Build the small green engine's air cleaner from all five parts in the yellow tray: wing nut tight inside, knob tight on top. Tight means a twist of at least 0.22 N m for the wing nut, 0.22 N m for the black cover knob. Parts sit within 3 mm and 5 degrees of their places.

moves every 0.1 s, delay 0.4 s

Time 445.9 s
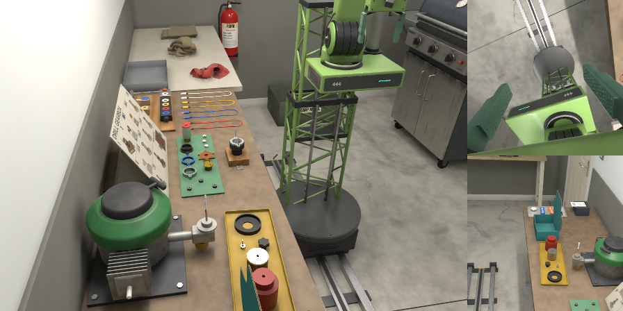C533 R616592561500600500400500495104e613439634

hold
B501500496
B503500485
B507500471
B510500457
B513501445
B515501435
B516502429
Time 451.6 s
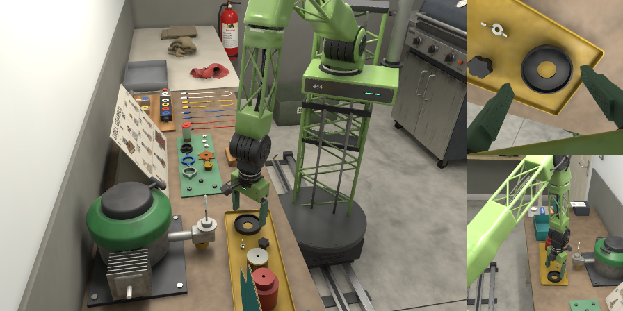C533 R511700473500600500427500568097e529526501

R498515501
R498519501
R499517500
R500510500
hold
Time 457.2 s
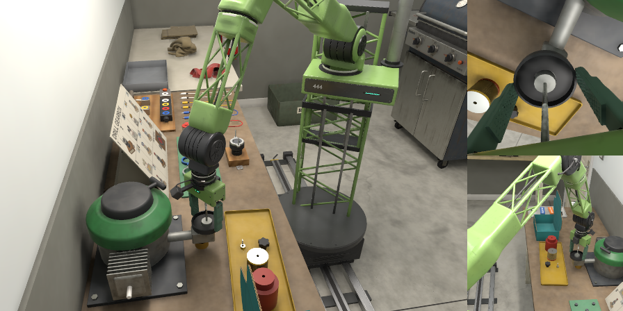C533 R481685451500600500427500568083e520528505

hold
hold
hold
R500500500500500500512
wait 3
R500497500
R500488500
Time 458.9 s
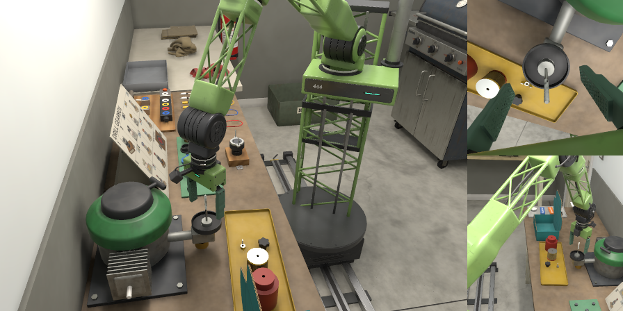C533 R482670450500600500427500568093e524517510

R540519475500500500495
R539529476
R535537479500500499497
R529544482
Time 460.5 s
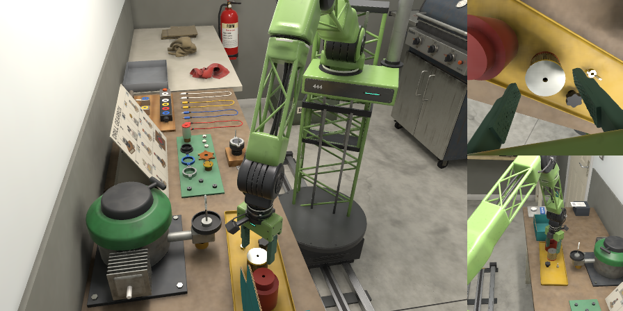C533 R516694430500600500427500568075e543535488

R500517500
R500518501
R500515501
R500510500
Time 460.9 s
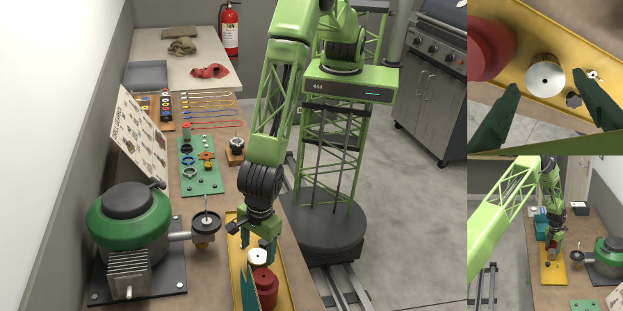C533 R516696430500600500427500568075e542535487

hold
hold
hold
R500500500500500500477
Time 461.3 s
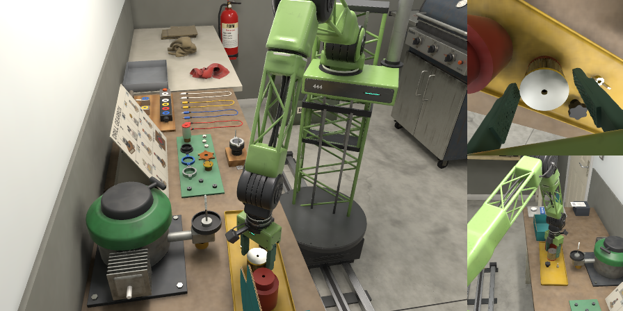C533 R516703430500600500427500569075e541541485

hold
hold
hold
hold
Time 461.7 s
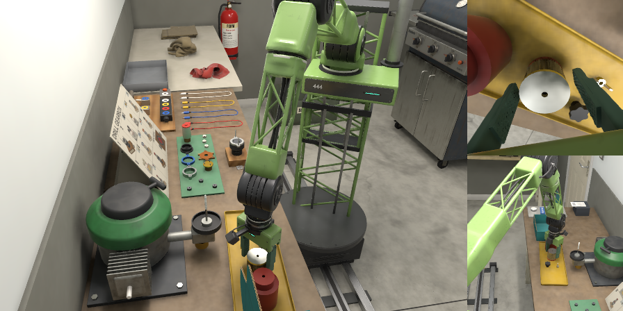C533 R516703430500600500427500568075e541542485

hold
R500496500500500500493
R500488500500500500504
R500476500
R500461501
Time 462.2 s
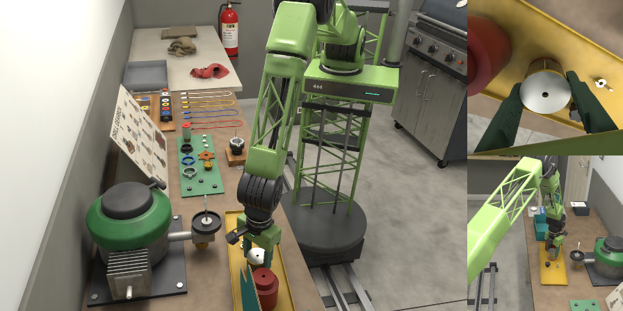C533 R516704430500600500427500568057e541542485

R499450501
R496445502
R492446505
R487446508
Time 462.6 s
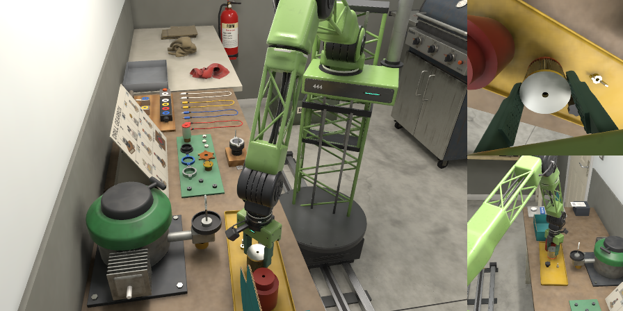C533 R516699430500600500427500568058e542538486

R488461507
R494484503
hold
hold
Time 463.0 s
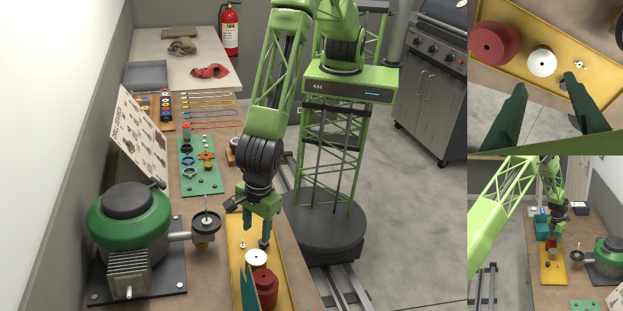C533 R514676431500600500427500568051e544521495

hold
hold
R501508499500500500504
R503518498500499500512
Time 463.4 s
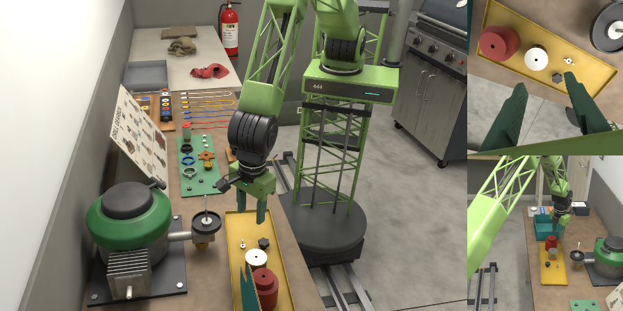C533 R511666433500600500427500568051e544515500

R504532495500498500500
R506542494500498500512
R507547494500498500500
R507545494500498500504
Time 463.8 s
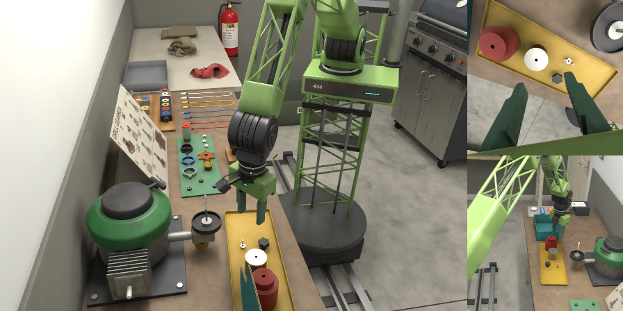C533 R511666433500600500427500569051e544515499

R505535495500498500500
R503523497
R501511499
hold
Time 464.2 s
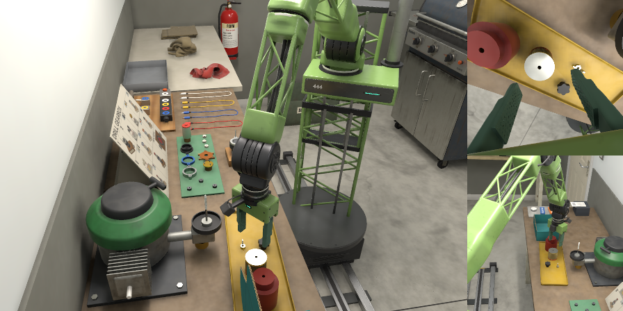C533 R513684430500600500425500566070e543527492

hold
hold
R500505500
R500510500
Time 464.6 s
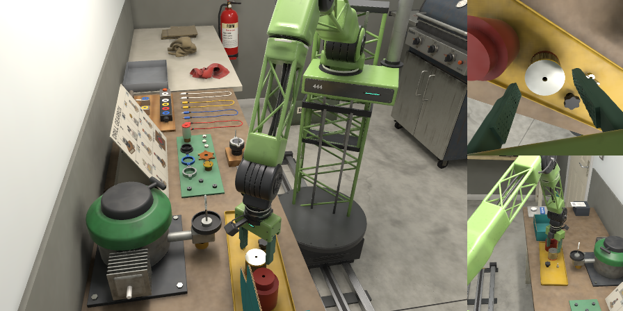C533 R515695429500600500424500565074e542536487

R500515500
R500517500
R500516499
R500512499
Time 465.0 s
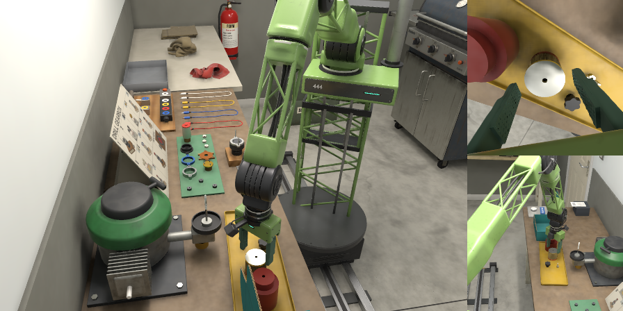C533 R515696429500600500424500565074e542536487

R500507500
hold
hold
hold
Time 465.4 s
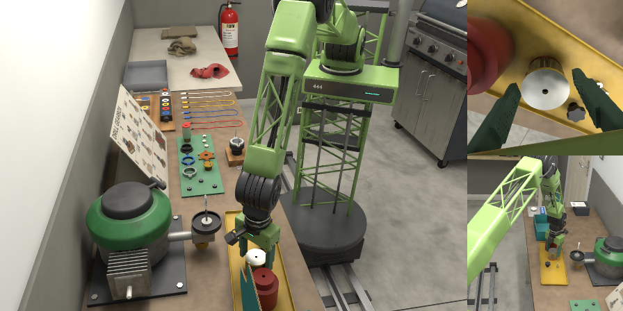C533 R515703429500600500424500565074e541541485

R500500500500500500477
hold
hold
hold
hold
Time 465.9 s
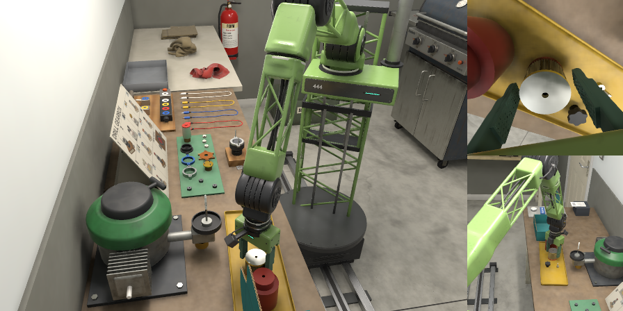C533 R515704429500600500424500565074e541543484

hold
R500495500500500500493
R500486500500500500504
R500472500
R500459500
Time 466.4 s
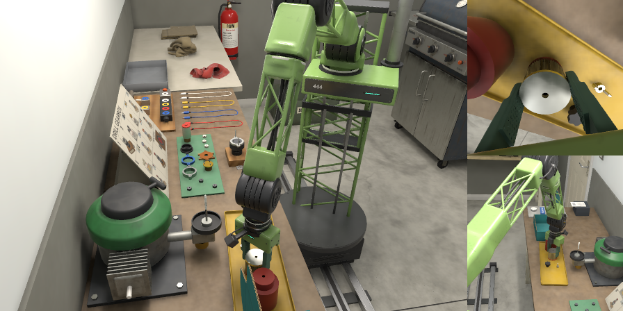C533 R515704429500600500424500565056e541543484

R498449501
R496445504
R492445506
R487447509
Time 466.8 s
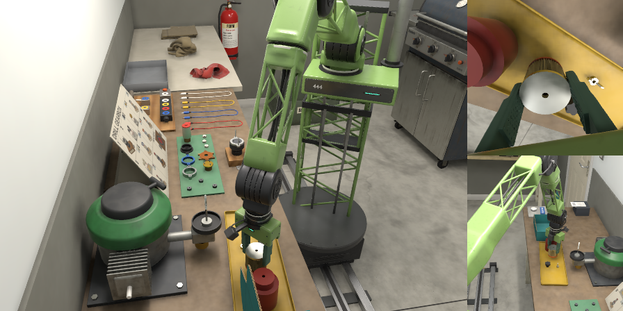C533 R515696429500600500424500565056e542538486

R480451513
R472456518
R464464523500500500500
R459474526
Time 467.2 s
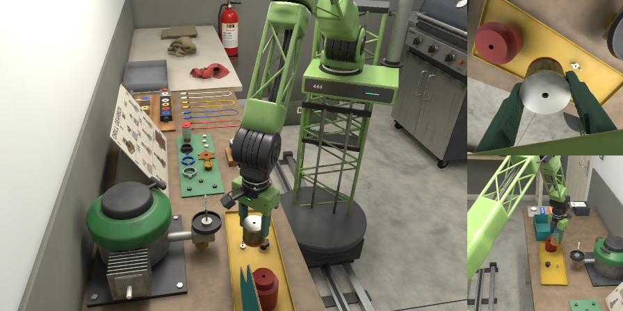C533 R512672430500600500424500565056e544521495

R458482527
R460486526
R467494521
R477506515
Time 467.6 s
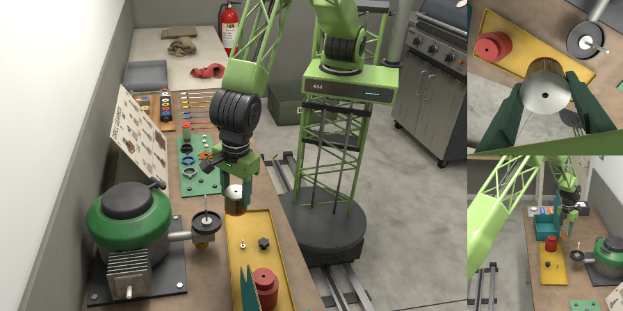C533 R499654439500600500424500565056e540509507

R487523508
R495536503
R498538501
R499531500
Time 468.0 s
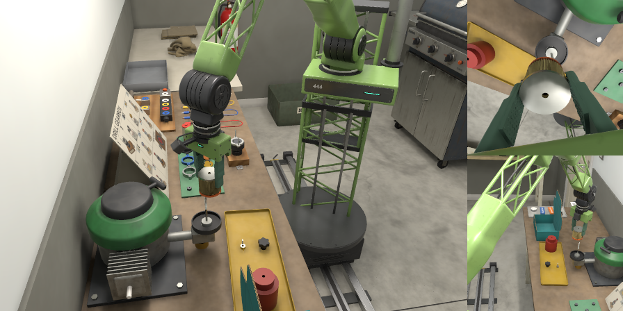C533 R483650449500600500424500565056e531505516

R500518500
hold
hold
hold
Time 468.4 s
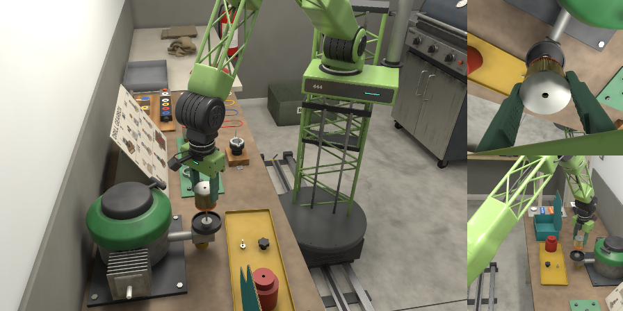C533 R481663450500600500424500565056e525513513

R500500500
hold
R500502500
R500504500
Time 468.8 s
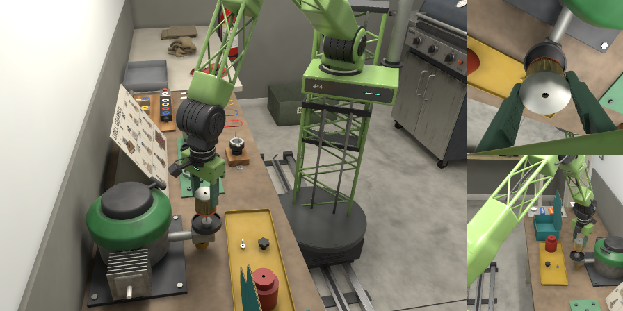C533 R481667451500600500424500565056e524516511

R500506500
R500505501
R500503501
R500501500
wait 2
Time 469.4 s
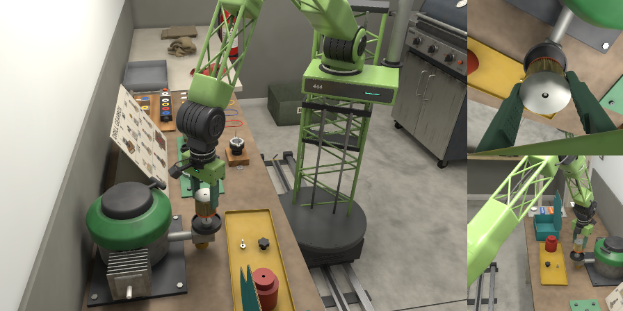C533 R481669450500600500424500565056e524517511

R500506500
R500514500
R500520500
R500521500
R500517500
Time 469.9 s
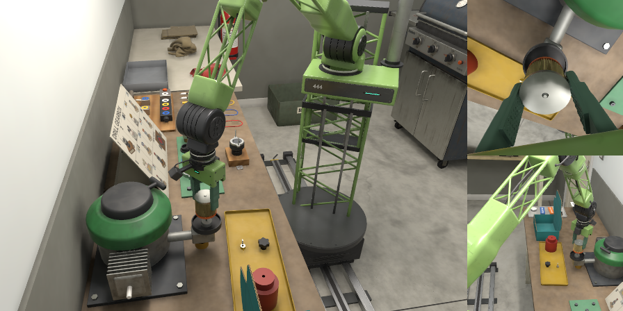C533 R481670451500600500424500565056e524517510

R500512500
R500505500
R500501500
hold
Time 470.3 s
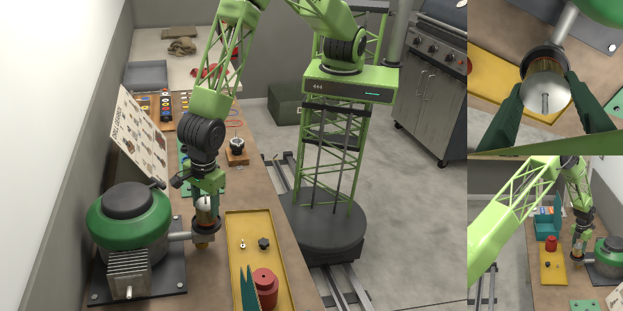C533 R481676451500600500424500565056e522522508

hold
R500500500
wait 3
R500500500500500500513
hold
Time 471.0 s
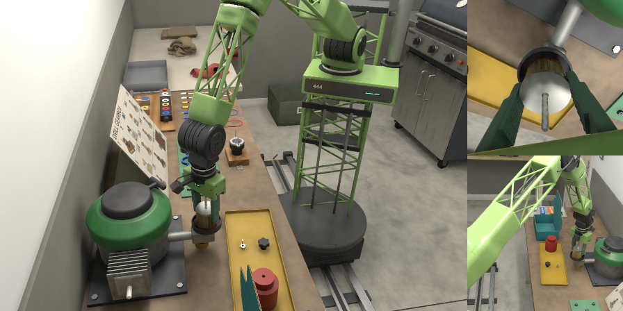C533 R481680451500600500424500565056e521524507

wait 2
R500497500
R500489500
R501477500500501500500
R504463500500503500500
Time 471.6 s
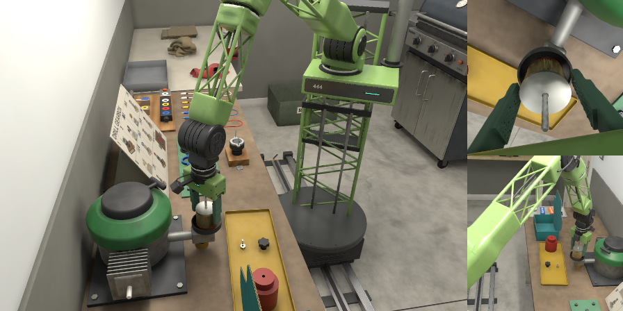C533 R481680451500600500424500565069e521524507

R508459500500506500496
R512466500500510500500
R516482500500514500495
R520499499500517500500
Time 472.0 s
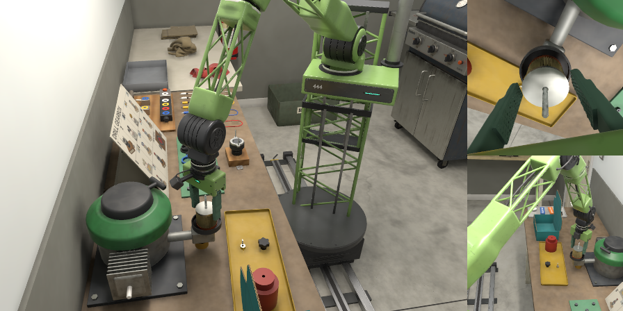C533 R481675451500600500424500565069e522521508

R522511498500519500496
R522522499501519499500
R521529499500519500496
R522534500500519500500
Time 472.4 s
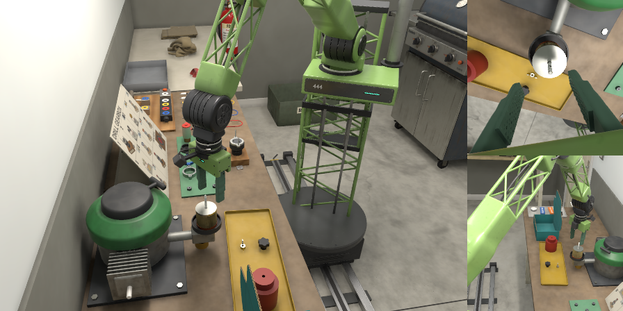C533 R486662451500600500435500576061e529510513

R522539500500519500497
R520546499500518500500
R518551500500515500500
R514551500500512500500
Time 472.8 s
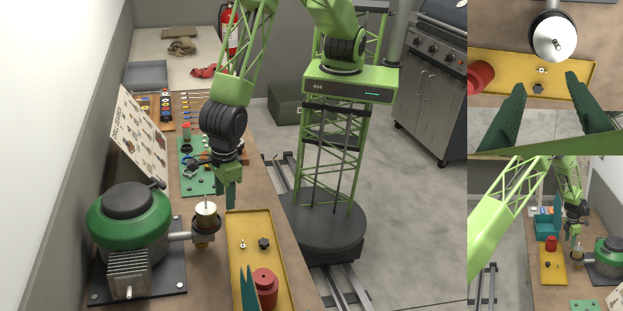C533 R495670450500600500459500591053e532513508

R508546500500508500500
R504535500
R502522500499501500500
hold
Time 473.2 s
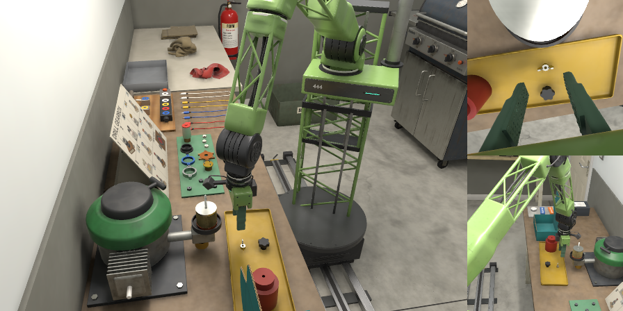C533 R504689450500600500484500599050e533525499

R500502500
hold
hold
R500506500
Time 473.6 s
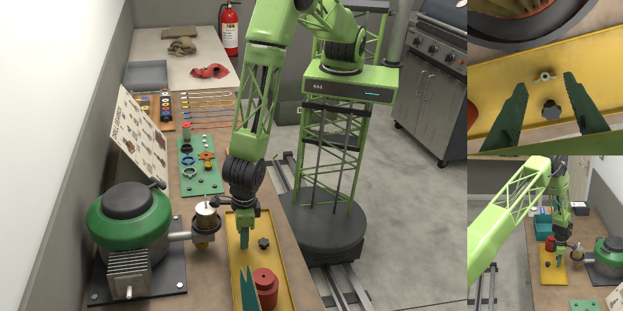C533 R507705450500600500492500600050e531536493

R500512500
R499515500
R499512500
R500508500
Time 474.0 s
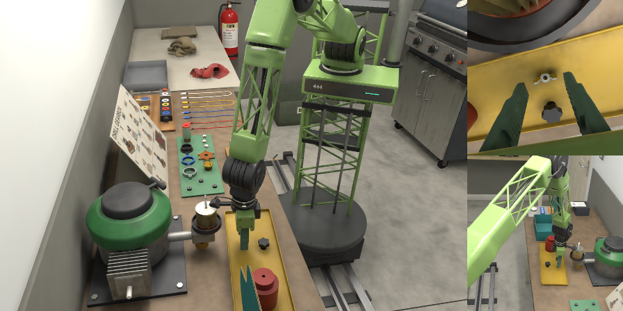C533 R507705450500600500492500600050e531537493

hold
hold
hold
R500500500500499500478
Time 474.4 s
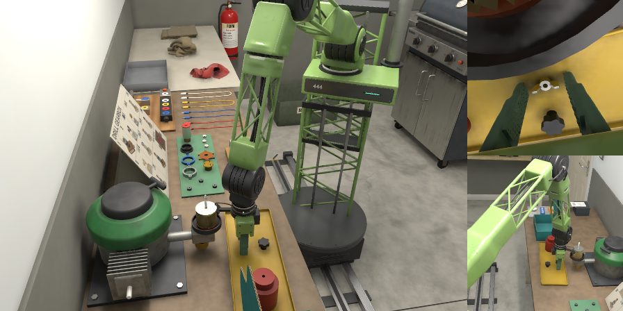C533 R506711450500600500492500600050e530541491

hold
hold
hold
hold
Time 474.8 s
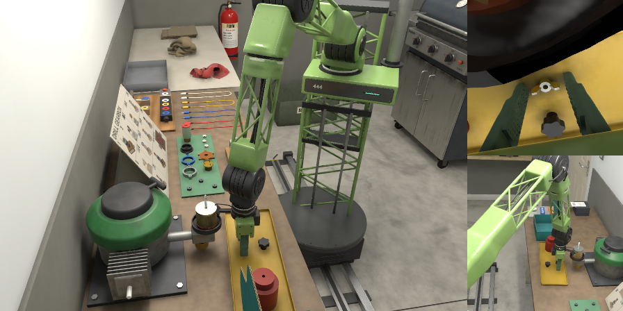C533 R506711450500600500491500600050e529542491

hold
R500495500
R500486500500500500490
R499472500500499500500
R498459500500496500500
R494449500500491500500
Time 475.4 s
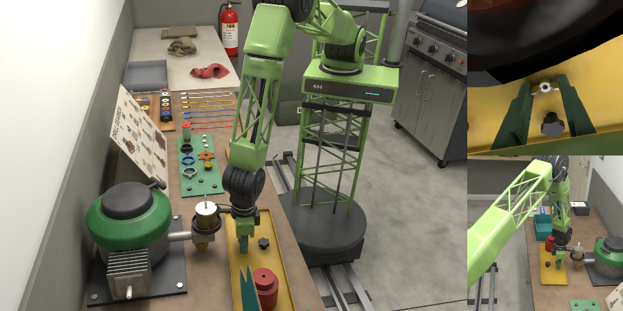C533 R506711450500600500491500600035e529542491

R489446501501484500500
R484447501501477500500
R480448500500470500500
R477448500500466499500
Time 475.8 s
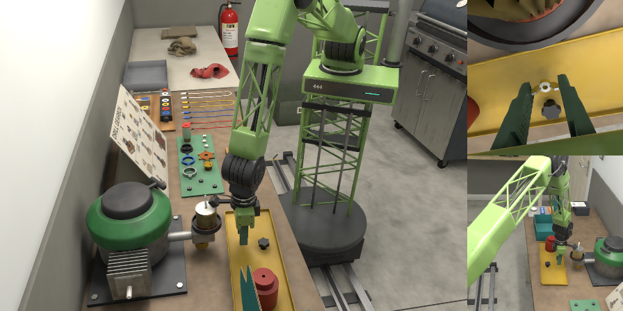C533 R506700450500600500488500599035e531533494

R476449500501464500500
R476452500500463500500
R476457500500463500500
R477467500500465500500
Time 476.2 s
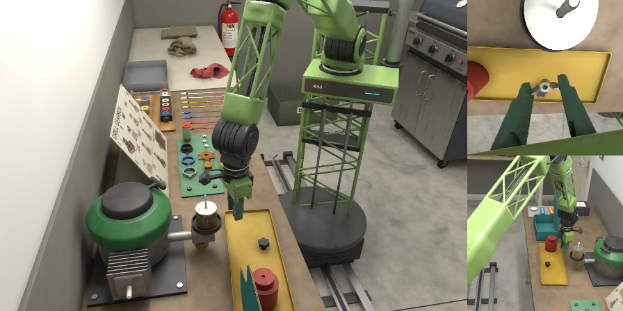C533 R500677450500600500456500590035e533517504

R480481500500469500500
R483499500500475500500
R488518500500481500500
R492527499500488500500
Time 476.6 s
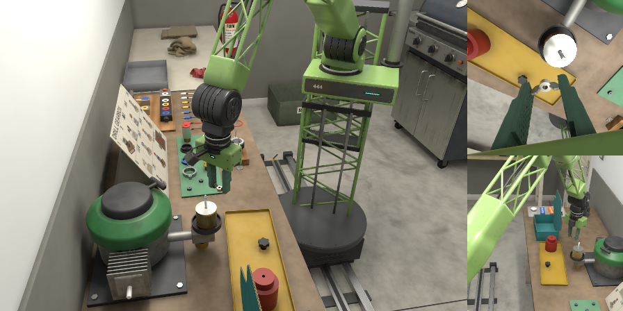C533 R489656450500600500416500554035e532506514

R496526500500495501500
R499518501
R500508500
R500501500500500500500
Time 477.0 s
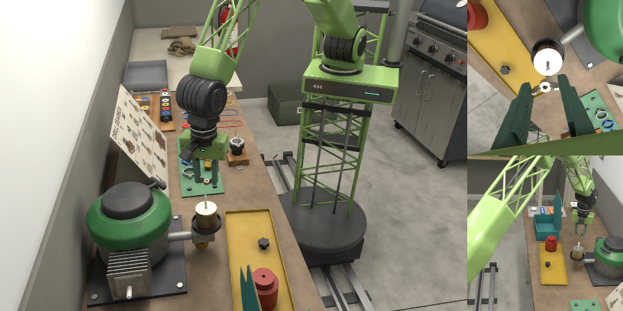C533 R482655450501600500402501518035e528508515

hold
hold
R500501500
R500502501
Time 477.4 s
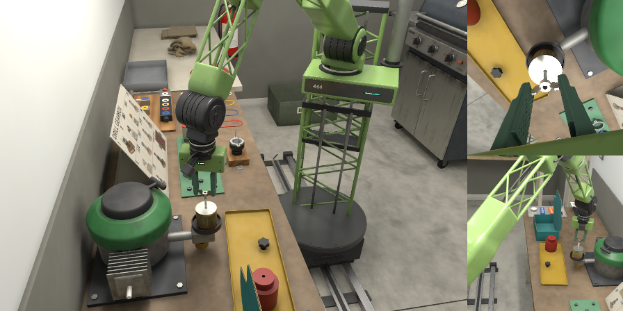C533 R481662450500600500401500513035e526513513

R500503501
R500503501
R500504500
R500504500
R500503500
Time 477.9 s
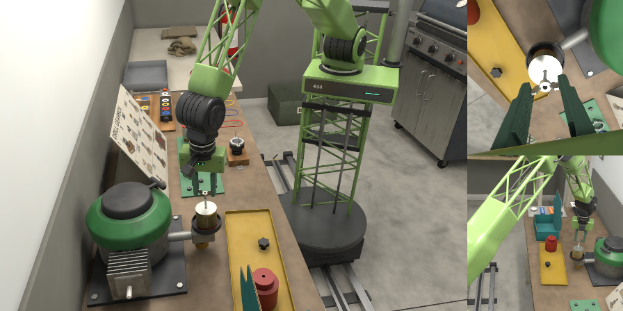C533 R481663451500600500401500513035e526513513

hold
hold
R500505500
R500511500
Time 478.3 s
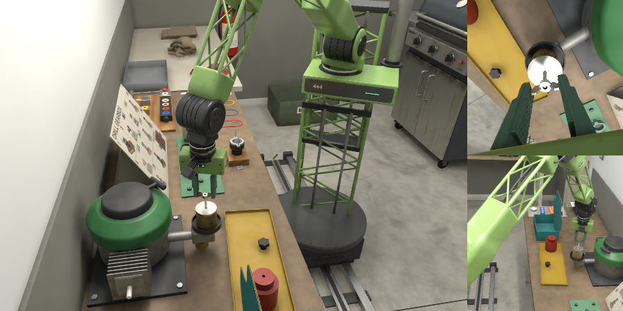C533 R481664451500600500401500513035e525514512

R500516499
R500517499
R500514500
R500510500
hold
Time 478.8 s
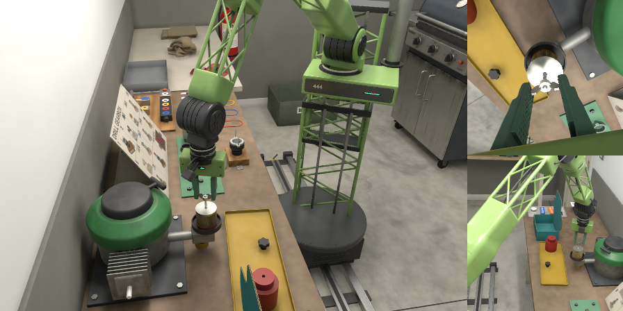C533 R481667451500600500401500513035e524515511

R500502500
hold
hold
R500500500
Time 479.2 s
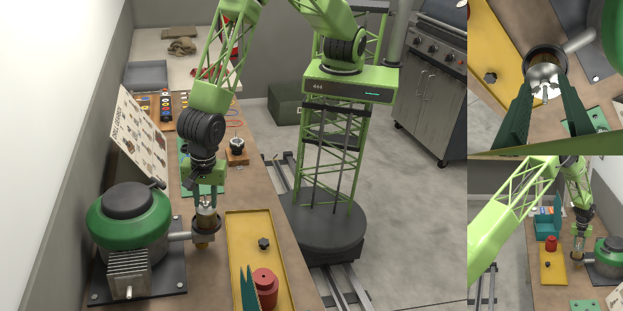C533 R481673451500600500401500513035e523519509

hold
hold
hold
R500500500500500500510
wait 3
R501499502
R502496509
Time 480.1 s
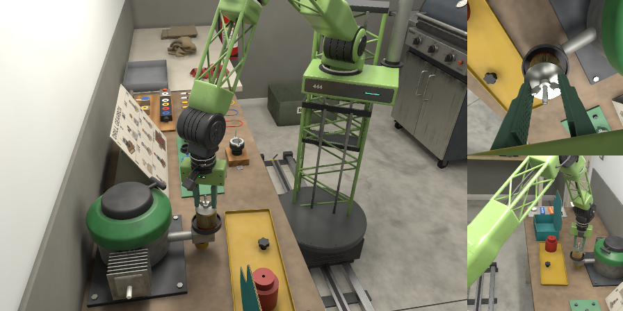C533 R481673451500600500401500513037e523519509

R506494514
R512495513
R516498508
R515499502
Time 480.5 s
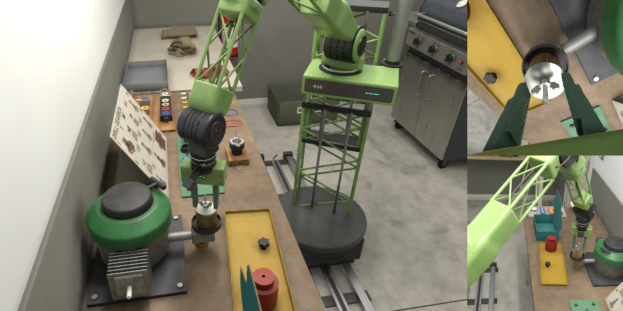C533 R481673451500600500401500513045e523519509

R513499498
R513500494
R512501489
R508501484
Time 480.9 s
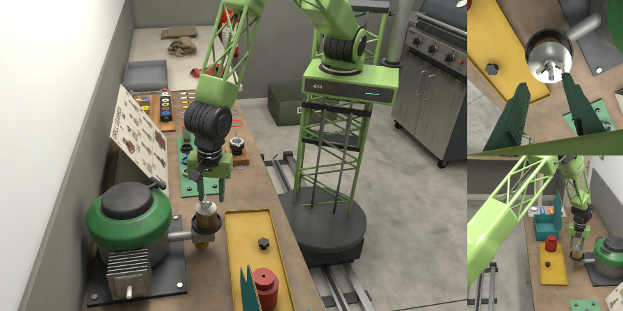C533 R485671456500600500401500513045e525514512

R502501482
R497500481
R492500482
R488500488
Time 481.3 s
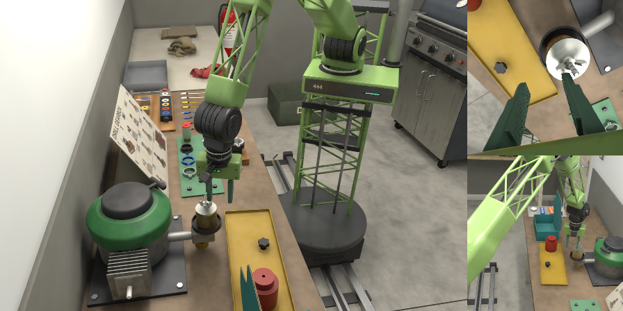C533 R491671453500600500401500513045e529514510

R485500495
R485500502
R487500509
R492500516
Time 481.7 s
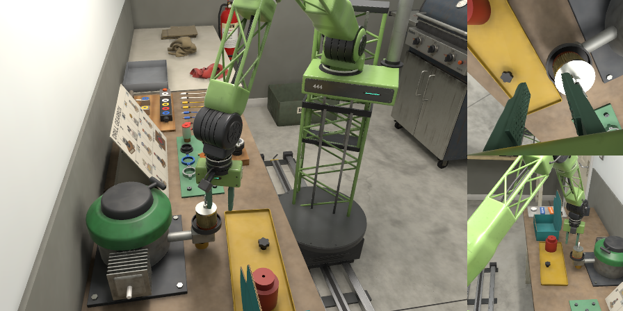C533 R490671446500600500401500513044e530517506

R497500520
R503500520
R508500518
R512500512
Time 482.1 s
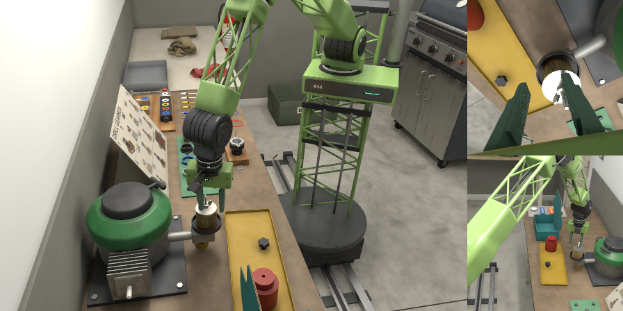C533 R485671445500600500401500513044e526519507

R514500505
R515500498
R514500491
R509500484
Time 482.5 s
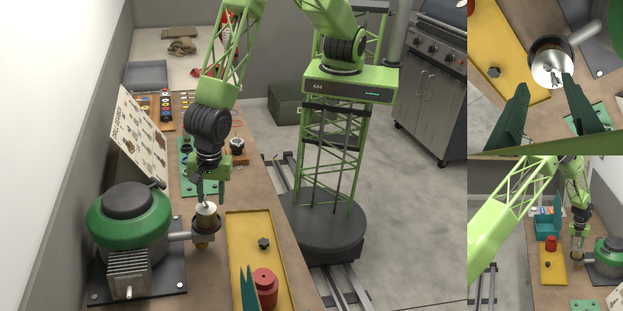C533 R485671454500600500401500513045e525515511

R503501480
R497501480
R492500482
R488500488
